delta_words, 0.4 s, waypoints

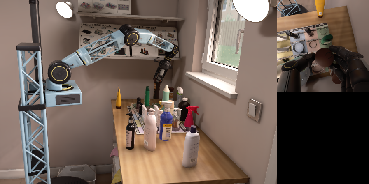R 182 374 1857, -34 94 6, 11 -2 99, 50, tips 0 -34 176, 30 27 177, 0 39 179, -30 24 177. Camera 644, 1 25 97, 100 -4 0

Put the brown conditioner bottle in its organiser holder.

R right 20 down 45 away 48 tipaway 0 close 15t500522493i500490497m500478495r500495499
